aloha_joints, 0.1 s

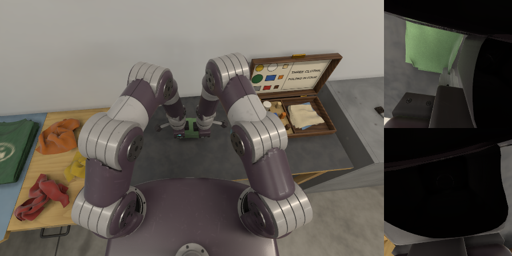R joints -21 58 7 104 -4 6 -71, 428 -50 34, 6 2 -100, 99 9 7, 3. L joints -20 43 37 85 -3 11 -61, 428 59 32, 7 -1 -100, -99 -10 -7, 4. Torso joints 836. Base. Head 0 60. Camera 10 0 835, 49 0 -87, 0 -100 0
[-0.348, 0.751, 0.646, 1.489, -0.058, 0.185, -1.061, 0.04, -0.366, 1.012, 0.131, 1.820, -0.065, 0.111, -1.232, 0.04, 0.836, 0.000, 0.000, 0.000, -0.001, 1.051]

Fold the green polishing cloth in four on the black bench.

[-0.356, 0.764, 0.654, 1.497, -0.005, 0.182, -1.105, 0.00, -0.376, 1.025, 0.143, 1.824, -0.054, 0.108, -1.234, 0.00, 0.836, 0.000, 0.000, 0.000, -0.001, 1.051]
